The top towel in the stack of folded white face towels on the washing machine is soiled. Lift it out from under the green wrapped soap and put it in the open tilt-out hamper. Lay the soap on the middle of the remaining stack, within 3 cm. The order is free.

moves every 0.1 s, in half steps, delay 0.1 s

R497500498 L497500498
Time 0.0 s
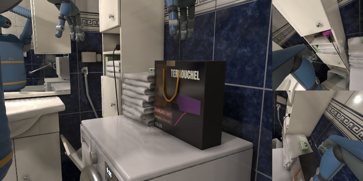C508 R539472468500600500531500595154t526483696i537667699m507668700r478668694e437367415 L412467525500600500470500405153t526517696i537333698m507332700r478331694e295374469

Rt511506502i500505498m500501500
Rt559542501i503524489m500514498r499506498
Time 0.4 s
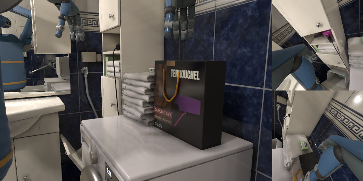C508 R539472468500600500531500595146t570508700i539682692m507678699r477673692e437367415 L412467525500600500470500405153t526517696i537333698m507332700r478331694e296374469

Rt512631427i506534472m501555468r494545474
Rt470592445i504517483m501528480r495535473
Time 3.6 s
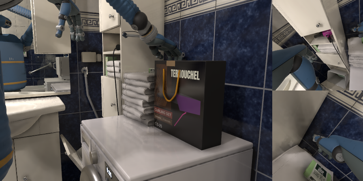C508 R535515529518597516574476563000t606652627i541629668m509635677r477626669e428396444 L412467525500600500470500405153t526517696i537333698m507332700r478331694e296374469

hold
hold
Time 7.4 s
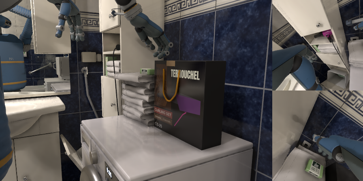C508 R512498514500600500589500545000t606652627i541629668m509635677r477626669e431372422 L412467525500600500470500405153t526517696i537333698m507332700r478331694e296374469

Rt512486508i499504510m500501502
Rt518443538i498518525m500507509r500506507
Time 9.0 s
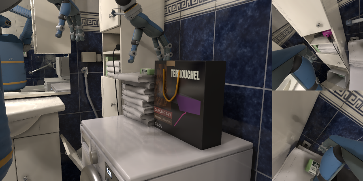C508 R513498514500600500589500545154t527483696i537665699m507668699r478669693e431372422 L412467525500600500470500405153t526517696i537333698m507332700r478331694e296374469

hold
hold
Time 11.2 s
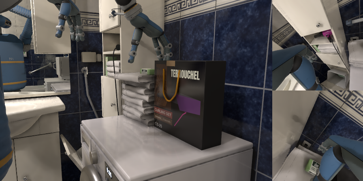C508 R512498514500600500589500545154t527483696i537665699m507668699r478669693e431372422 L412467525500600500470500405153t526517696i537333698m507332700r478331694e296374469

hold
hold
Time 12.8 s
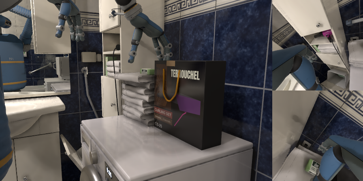C508 R513498514500600500589500545154t527483696i537665699m507668699r478669693e431372422 L412467525500600500470500405153t526517696i537333698m507332700r478331694e296374469

hold
hold
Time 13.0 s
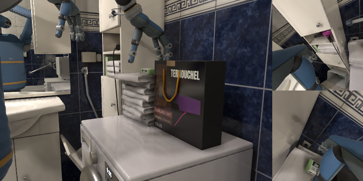C508 R513498514500600500589500545154t527483696i537665699m507668699r478669693e431372422 L412467525500600500470500405153t526517696i537333698m507332700r478331694e296374469

hold
hold
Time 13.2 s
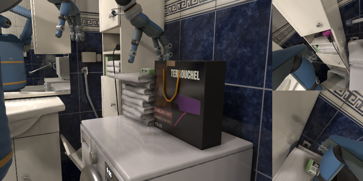C508 R512498514500600500589500545154t527483696i537665699m507668699r478669693e431372422 L412467525500600500470500405153t526517696i537333698m507332700r478331694e296374469

hold
hold
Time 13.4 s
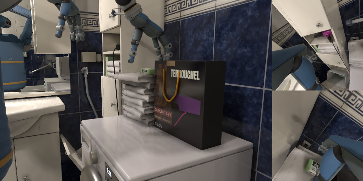C508 R513498514500600500589500545154t527483696i537665699m507668699r478669693e431372422 L412467525500600500470500405153t526517696i537333698m507332700r478331694e296374469

hold
hold
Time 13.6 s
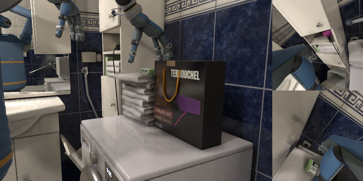C508 R512498514500600500589500545154t527483696i537665699m507668699r478669693e431372422 L412467525500600500470500405153t526517696i537333698m507332700r478331694e296374469

hold
hold
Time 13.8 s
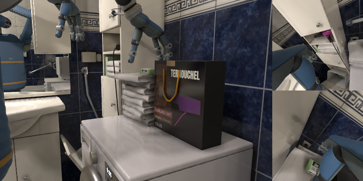C508 R513498514500600500589500545154t527483696i537665699m507668699r478669693e431372422 L412467525500600500470500405153t526517696i537333698m507332700r478331694e296374469

hold
hold
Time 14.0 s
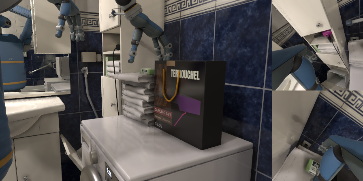C508 R512498514500600500589500545154t527483696i537665699m507668699r478669693e431372422 L412467525500600500470500405153t526517696i537333698m507332700r478331694e296374469

hold
hold
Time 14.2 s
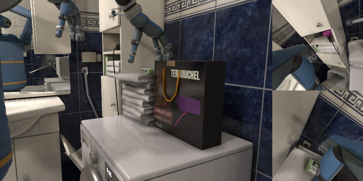C508 R512498514500600500589500545154t527483696i537665699m507668699r478669693e431372422 L412467525500600500470500405153t526517696i537333698m507332700r478331694e296374469

hold
hold
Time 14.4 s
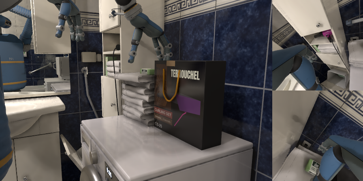C508 R513498514500600500589500545154t527483696i537665699m507668699r478669693e431372422 L412467525500600500470500405153t526517696i537333698m507332700r478331694e296374469

hold
hold
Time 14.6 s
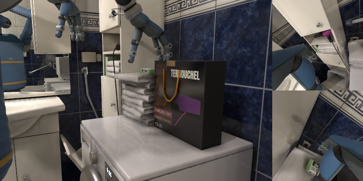C508 R512498514500600500589500545154t527483696i537665699m507668699r478669693e431372422 L412467525500600500470500405153t526517696i537333698m507332700r478331694e296374469

hold
hold
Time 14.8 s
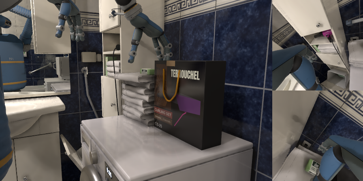C508 R513498514500600500589500545154t527483696i537665699m507668699r478669693e431372422 L412467525500600500470500405153t526517696i537333698m507332700r478331694e296374469

R497516498t500515502i500492501m500491501r500491500 Lt500492502i500508501m500508500r500508500
R497532498t500518502i500489501m500487501r500487500 Lt500489502i500512501m500512500r500512500
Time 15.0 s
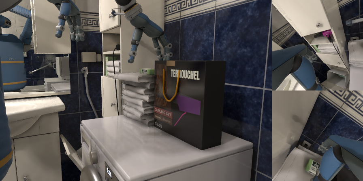C508 R513498514500600500589500545154t527484696i537664699m507667699r478668693e431372422 L412467525500600500470500405153t526517696i537334699m507333700r478332694e296374469

R495546497t499515501i500491500m500488500r500488500 Lt500489501i500512500m500512500r500512500
R496550499t499511500i501496498m500489500r500487500 Lt500489500i500511500m500512500r500512500
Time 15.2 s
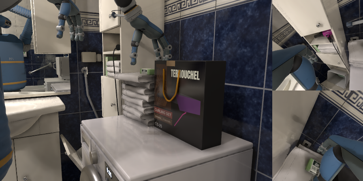C508 R512502514500600500589500545128t527500698i536652701m508655700r478656693e431373424 L412467525500600500470500405135t527506698i537346700m507344700r478343694e296374469

R496550499t500511500i501494499m500489500r500487500 Lt500490499i500512500m500512500r500512500
R495548497t500511500i500491500m500488500r500487500 Lt500490500i500512500m500512500r500512500
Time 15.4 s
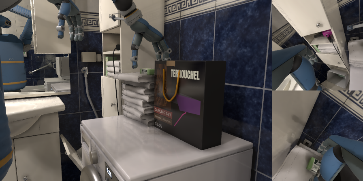C508 R512505514500600500589500545120t526505698i537651700m508650700r478649693e431374425 L412467525500600500470500405124t527501698i537351700m507350699r478349694e296374469

R497534498t500510500i500490500m499488500r500487500 Lt500489500i500512500m500512500r500512500
R495520497t500509500i500490500m499488500r500488500 Lt500488500i500512500m500512500r500512500
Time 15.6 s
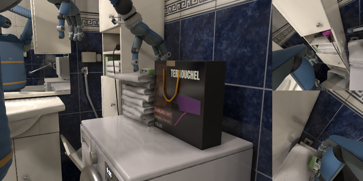C508 R512509514500600500589501545105t526512698i537644700m508642700r478641693e431376427 L412467525500600500470500405110t527495698i537360700m507358700r478357694e296374469

Rt500508500i500491500m500488500r500488500 Lt500490500i500512500m500512500r500512500
Rt500508500i500490500m500488500r500488500 Lt500490500i500512500m500512500r500512500
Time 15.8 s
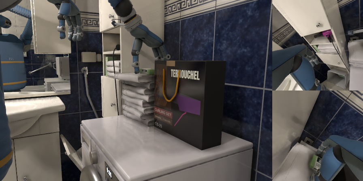C508 R512510514500600500589500545089t526519698i537636700m507632700r478631693e430377428 L412467525500600500470500405090t527485698i537370700m507368700r478367694e296374469

Rt500508500i500490500m500487500r500488500 Lt500490500i500512500m500512500r500512500
Rt500508500i500489500m500487500r500488500 Lt500490500i500512500m500512500r500512500
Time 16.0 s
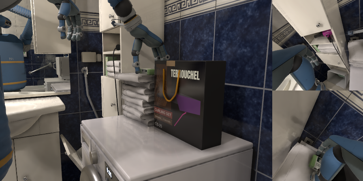C508 R512510514500600500589500545080t526523698i537631700m507626700r478624693e430377428 L412467525500600500470500405080t527481698i537376700m507374700r478374694e296374469

R498500499t500509500i500488500m500487500r500488500 Lt500490500i500511500m500512500r500512500
Rt500509500i500487500m500494500r500501500 Lt500490500i500505500m500505500r500505500
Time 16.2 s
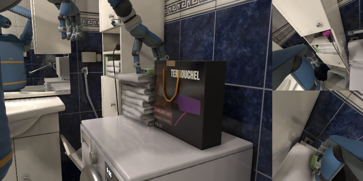C508 R512510514500600500589500545067t526528698i537624700m507617700r478617694e430377428 L412467525500600500470500405065t527474698i537384700m507382700r478381694e296374469

Rt500510499i500488499m500495499r500504500 Lt500490500i500503500m500504500r500504500
Rt500498499m500499499 Lt500500499i500502500
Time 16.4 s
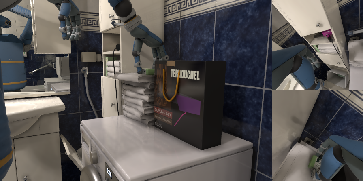C508 R512510514500600500589500545056t526533699i537615700m507614700r478616694e430377428 L412467525500600500470500405055t527468698i537387700m507386700r478386694e296374469

Rt500502499i500499499m500497499r500499500 Lt500497499i500504499m500504499
Rt501508499i500497499m500496499r500499500 L497502498501502498500t500499500i500501500m499500500
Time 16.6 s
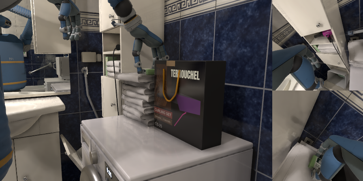C508 R512510514500600500589500545056t526531698i537612700m507613700r478618694e430377428 L412467525500600500470500405052t527466698i537389700m507388700r478387694e296374469

Rt501514498i500496499m500496499r500498500 L505514496507512493500t500493500i500502500m500501500
Rt501513498i500495499 L513526492513524487500t500498500i500498500m500499500
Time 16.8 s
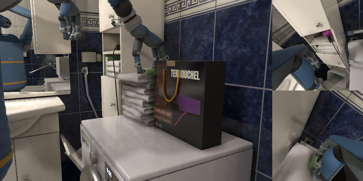C508 R512510514500600500589500545054t527533698i537613699m507612700r478617694e430377428 L413467525501600501468501405048t527463698i537390700m507388699r478387694e295374469

Rt500513498i500493499m500495499 L518538488517534482500t500498500i500501500m500501500
Rr500498500 L522542486519540479500t499501500i500498500m500499500
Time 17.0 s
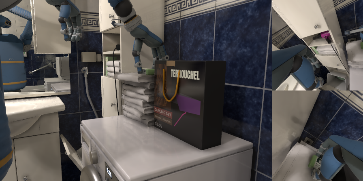C508 R512510514500600500589500545053t527534698i537613699m507612700r478616694e430377428 L414469525504600504462505408046t527462698i537390699m507388699r478388694e294375470

L523544484519542479500
L523544484519542479500
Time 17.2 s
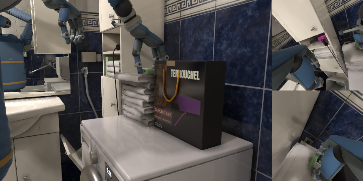C508 R512510514500600500589500545053t527534698i537613700m507612700r478615694e430377428 L416473525510599509453513413047t527462698i537389699m507388699r478388694e290376471

L521546483517542478500
L521546483517542478500
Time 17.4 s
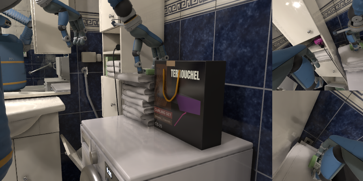C508 R512510514500600500589500545053t527534698i537613700m507612700r478615693e430377428 L419476524516598514444520420048t526462698i537388699m507388699r478388694e287378473

Rr500499500 L522546481517540478500
L524548482517540478500e450600573
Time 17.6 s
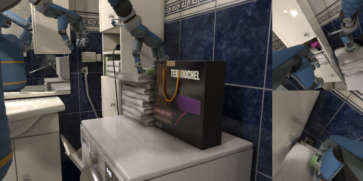C508 R512510514500600500589500545053t527534698i537613700m507612700r478614693e430377428 L422480523525595517434530431048t526462698i537388699m507388699r478388694e281385479

L525548481517540478500e450618580
L528548480517542478500e450634580
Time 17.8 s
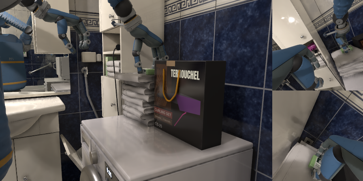C508 R512510514500600500589500545053t527534698i537613700m507612700r478614693e430377428 L424483522530593519430535438048t526462698i537388699m507388699r478388694e279389482

L529550479517542478500
L530552477519540476500
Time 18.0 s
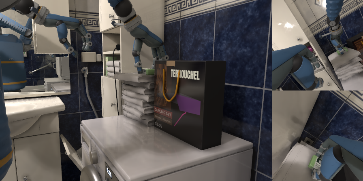C508 R512510514500600500589500545053t526534698i537613700m507612700r478614693e430377428 L427486521538591520426542448048t526462698i537388699m507388699r478388694e275398488

L535558473520524475500e481662567
L543564466523508470500e509662562
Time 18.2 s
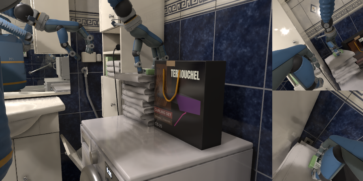C508 R512510514500600500589500545053t526534698i537613700m507612700r478614693e430377428 L430490519545587520423549459048t526462698i537388699m507388699r478388694e271409494

L551568457525492466500e547654556
R497500498500502500500 L558570447526484462500e574660551
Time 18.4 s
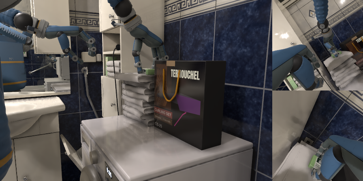C508 R512510514500600500589500545053t526534698i537613700m507612700r478614693e430377428 L434495517551582525426557464048t526462698i537388699m507388699r478388694e271421498

L563570439526480462500e603668541
L568570435524478461500
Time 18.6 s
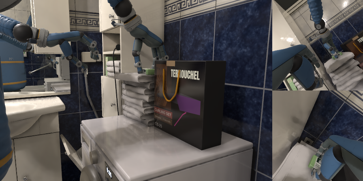C508 R512510514500600500589500545053t526534698i537613700m507612700r478614693e430377428 L441502513558573536436569465048t526462698i537388699m507388699r478388694e279440504

L571574432526478462500
L573574431526478462500
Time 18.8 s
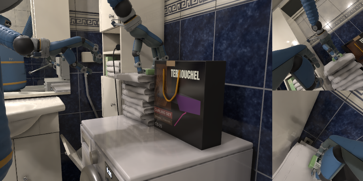C508 R512511514500600500590500545053t526534698i537613700m507612700r478614693e429378428 L445506509562566543443575466048t526462698i537388699m507388699r478388694e284447506

L572576430526478462500e658682474
R498494499 L572578430526476462500e659678456
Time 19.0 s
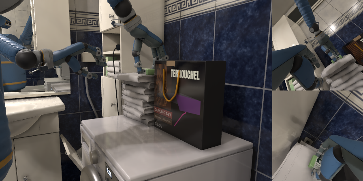C508 R512510514500600500590500544053t526534698i537613700m507612700r478614693e429378428 L451511505565556551453583469048t526462698i537388699m507388699r478388694e295461506

R500466500 L572576430526476465500e658670436
R502434504 L574568434525476466500
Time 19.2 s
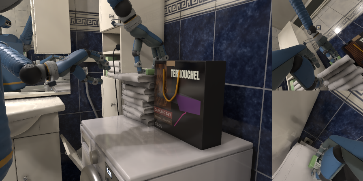C508 R512509514500600500590500544053t526534698i537613700m507613700r478614693e429377428 L459518499567542561467591473048t526462698i537388699m507388699r478388694e313482501

R504406512 L574538451522480471500
R506396523 L574506473515486479500
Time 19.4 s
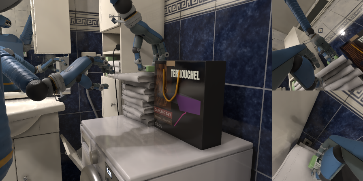C508 R513502514500600500590500544053t526534698i537613700m507613700r478614693e430374425 L465522495566532568477595478048t526462698i537388699m507388699r478388694e325493495

R507396543e544478472 L573486504508492488500
R507404558 L570484526
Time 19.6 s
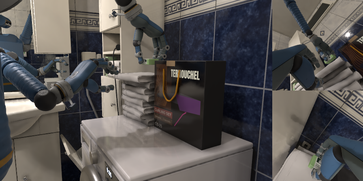C508 R513496516500600500590500544053t526534698i537613700m507612700r478614693e430373423 L470521494565526571482597481048t526462698i537388699m507388699r478388694e329495493

R505430549 L568492539
L566496542e541496482
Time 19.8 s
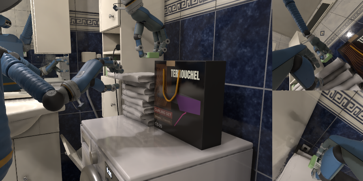C508 R514488521500600500590500544053t526534698i537613700m507612700r478614693e433372422 L476520497565525572483597481048t526462698i537388699m507388699r478388694e335496490

R499486509 L566500542e540498481
L561502539e541500479
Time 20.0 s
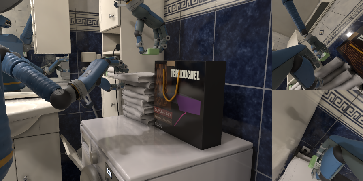C508 R515485523500600499590501544053t526534698i537613700m507613700r478614693e435372422 L482520500565525572483597481048t526462698i537388699m507388699r478388694e338495489

L543500529e530498484
hold
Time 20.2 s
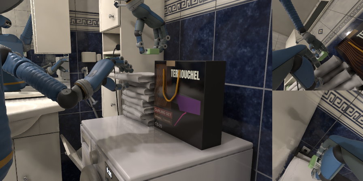C508 R515485523500600500590500544053t526534698i537613700m507613700r478614693e435372422 L487520504565525572483597481048t526462698i537388699m507388699r478388694e341496487

R496498499
hold
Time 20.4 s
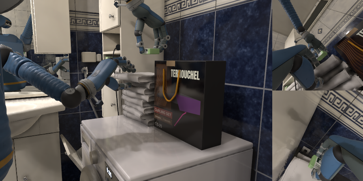C508 R515485523500600500590500544053t526534698i537613700m507613700r478614693e435371421 L489520505565526572483597481048t526462698i537388699m507388699r478388694e343495486

hold
L498500499
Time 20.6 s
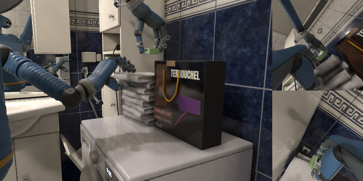C508 R515485523500600500590500545053t526534698i537613700m507612700r478614693e435371421 L489520505565526572483597481048t526462698i537388699m507388699r478388694e343495486

Lt500493500i500507500m500508500r500508500
Lt500489500i500511500m500512500r500512500
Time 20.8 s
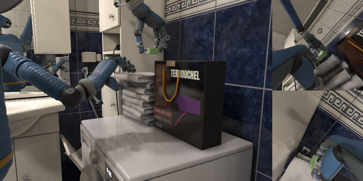C508 R515485523500600500590500545053t526534698i537613700m507612700r478614693e435371421 L489520505565526571483597481045t526461698i537390699m507390699r478390694e343495486

Lt500489500i500511500m500512500r500512500
Lt500490500i500511500m500511500r500510500
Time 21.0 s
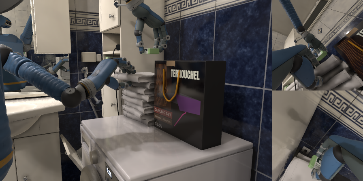C508 R515485523500600500590500545053t526534698i537613700m507613700r478614693e435371421 L489520505565526571483597481030t526454698i537398700m507398700r478399694e343495486

Lt501498499i500501499m500501499r500503500
Lt501488496i500504498m500501498r500502499
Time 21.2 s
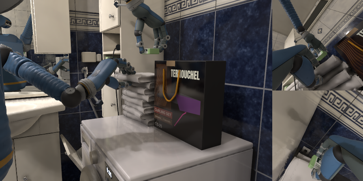C508 R515485523500600500590500545053t526534698i537613700m507612700r478614693e435371421 L489520505565526571483597481027t526454699i537401700m507401701r478402694e343495486

Lt502478493i500509496m500503497
Lt502476493i500511497m500506498r500503499
